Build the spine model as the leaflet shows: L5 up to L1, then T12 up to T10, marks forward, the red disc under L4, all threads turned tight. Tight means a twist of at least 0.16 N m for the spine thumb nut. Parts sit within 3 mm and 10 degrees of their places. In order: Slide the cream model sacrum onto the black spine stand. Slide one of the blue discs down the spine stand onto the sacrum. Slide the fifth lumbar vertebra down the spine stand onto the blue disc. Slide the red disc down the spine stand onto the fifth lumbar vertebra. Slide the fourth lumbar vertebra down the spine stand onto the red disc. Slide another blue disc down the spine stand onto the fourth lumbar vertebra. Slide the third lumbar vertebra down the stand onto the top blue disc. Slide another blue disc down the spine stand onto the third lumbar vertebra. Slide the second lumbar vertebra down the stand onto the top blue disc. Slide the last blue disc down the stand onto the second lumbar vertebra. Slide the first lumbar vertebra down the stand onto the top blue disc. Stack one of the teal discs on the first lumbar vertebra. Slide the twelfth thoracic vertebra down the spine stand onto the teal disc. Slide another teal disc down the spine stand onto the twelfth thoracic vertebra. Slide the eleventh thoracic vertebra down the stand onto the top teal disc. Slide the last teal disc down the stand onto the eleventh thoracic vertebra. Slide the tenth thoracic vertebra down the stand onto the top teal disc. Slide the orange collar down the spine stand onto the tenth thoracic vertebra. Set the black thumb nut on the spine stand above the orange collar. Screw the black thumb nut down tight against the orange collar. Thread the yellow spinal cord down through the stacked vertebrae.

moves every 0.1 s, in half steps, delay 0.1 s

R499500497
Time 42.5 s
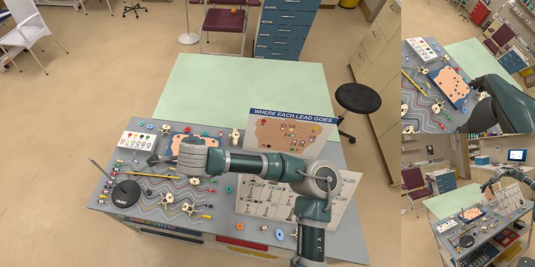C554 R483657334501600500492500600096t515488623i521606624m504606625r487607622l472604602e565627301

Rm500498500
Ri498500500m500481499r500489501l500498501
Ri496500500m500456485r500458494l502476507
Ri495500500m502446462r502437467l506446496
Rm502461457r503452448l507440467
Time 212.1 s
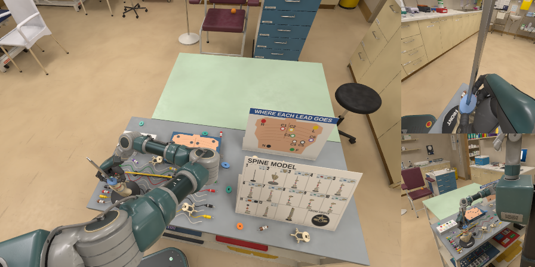C554 R396702331498587450400500505025t518519606i517574607m506545563r490543556l478542551e493648322

R499498497t500499500i500501500
Rt498499500i500501500
R499496497t498498500i500502500
R499490497t499497501i500502500
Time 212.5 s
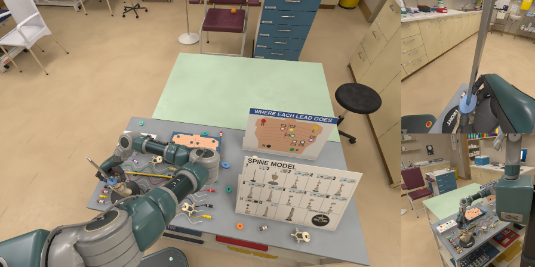C554 R396702331498587450400500505028t517518607i516576607m506545563r490543556l478542551e493648322

R498482499t499495504i499505505m500500502r500499501l500499501
R500472506m500499505r500499502l501497503
R500466515t499497503m500498507r500498506l500499504
R501462530m500499507r500499504l500499503
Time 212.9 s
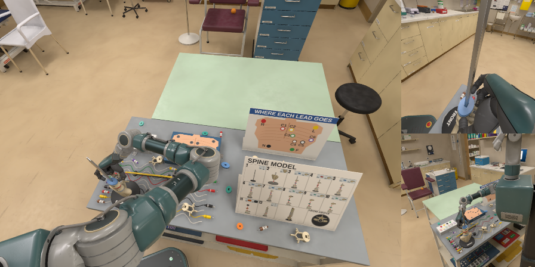C554 R396698333498587450400500505035t516513610i515581612m506544567r490542558l479540553e494647323

R500460543m500500505l500499505
R501464550m500501503r500500502l501499504
R502472548l501500504
R502482538m500500501r500500502
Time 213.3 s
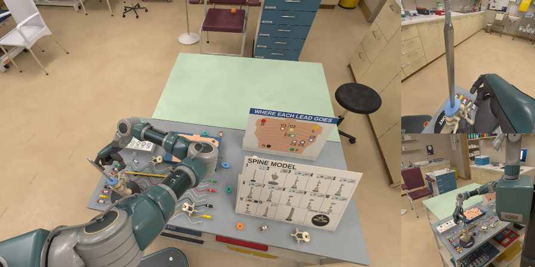C554 R397691342498587450400500505036t515512611i515581612m506544573r490541562l479539558e492644325

R501488524r500500502
R498494510500500500500r500500502
Rr500500502
hold
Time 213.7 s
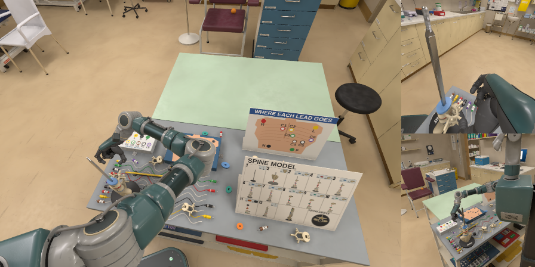C554 R397689347497587450400500505035t515512611i515581612m506543574r490541565l479539560e490643327

Rr500499501
hold
Rt500498503i499503504
Rt501492509i499511510
Rt500484512i499518511
Rt501481508i501516507
Rt500485502i501507502
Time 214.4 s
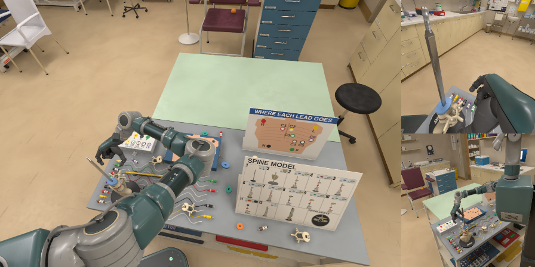C554 R397689347497587450400500505051t516503621i514595623m506543574r490540566l479539560e489643327

Ri501504499
Rt499497499
Rt499499500
hold
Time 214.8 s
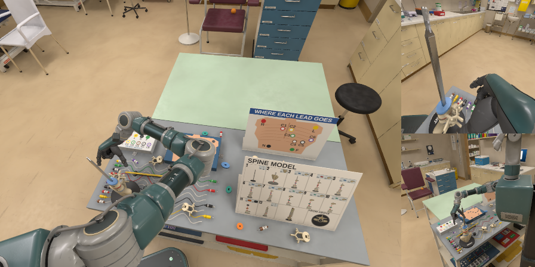C554 R397689347497587450400500505071t516488623i515604624m506543574r490540566l479539560e489643327

Ri500501500
R501496498t500510501i500489502
R503488499t500512501i500483502
R510480502t500512501i500484501
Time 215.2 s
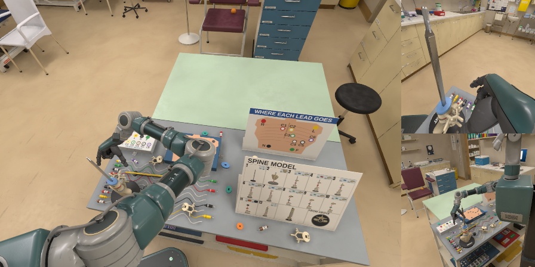C554 R397689347497587450400500505068t515490624i515602624m506543574r490540566l479539560e489643327

R524476510t500511500i500488500e514480502
R544474520500498500500t500513500i500495500
R565474531500496500500t500511500i500495500
R581478535500494500500t500502500i500496500
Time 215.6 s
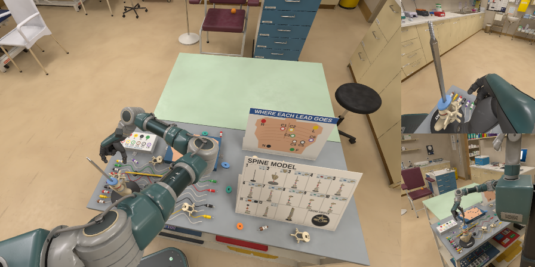C554 R402685349498587450400500505042t515507624i515584625m506543574r490540566l479539560e493640327

R596486541500494500500t500499500i500499500
R604496537500490500500t499500500i500499500
R601500521501480498500t500507500i500493500m500500499r500500499l500500499
R587504498501470498500t500503500i500498500m500500501r499500500l499500500e514484497
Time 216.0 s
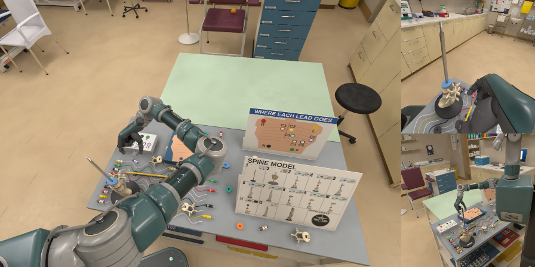C554 R421682358500587450400499500037t515510624i515581625m506543574r490540566l479539560e499636325

R572512477501460498500t500504500i500496500m500501500l500500499
R556524458500448500500t500499500i500503500m500500501r500500501l500500501
R539542440501438498500
R525558432501432498500
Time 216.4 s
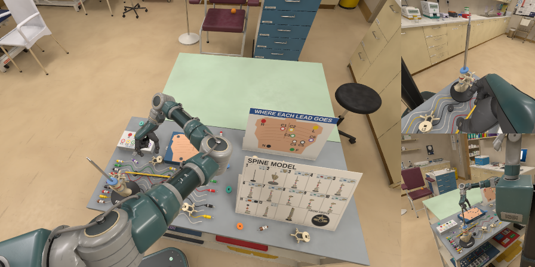C554 R437684355513587452404499473031t515515624i515577625m506544574r490540566l478539559e501634324

R517574431501428498500
R512584434501426498500
R509590435501426498500
R510590437500430500500e468532504
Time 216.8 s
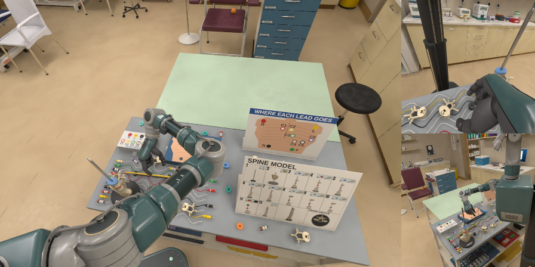C554 R443698343535587464428500430033t515514624i515580625m506543575r490540566l478539560e497640324

R511588440500432500500
R512582444503438499500
R507570451503446499500
R505552461502458501500
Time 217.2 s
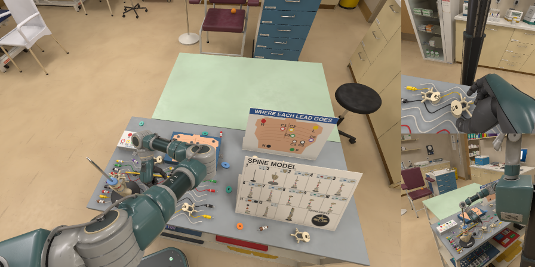C554 R446716332548587484469500405033t515514624i515580625m506543575r490540566l478539560e490647324

R504536474500472500500
R502522484500482500500
R501510492
hold
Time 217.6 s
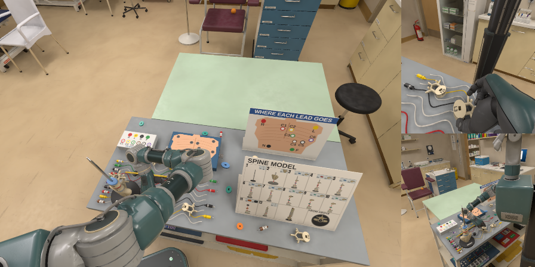C554 R448725327550587496491500400033t515514624i515580625m506543575r490540566l478539560e487651324

hold
R499498497
R499500497
R502508494
R507520494
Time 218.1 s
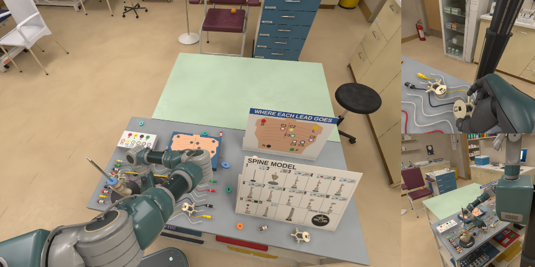C554 R448726326550587496492500400033t515514624i515580625m506543575r490540566l478539560e488651323

R512532492500498500500
R512538492
R509538493
R506532496
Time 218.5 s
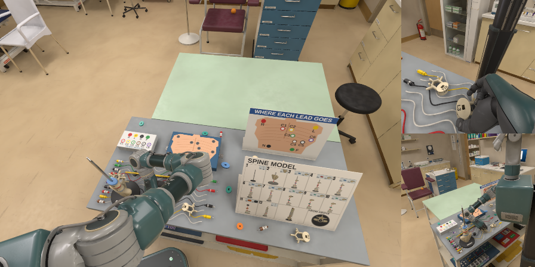C554 R450732325550587496493500400033t515514624i515580625m506543575r490540566l478539560e487653322

R501522496
R501512498
hold
hold
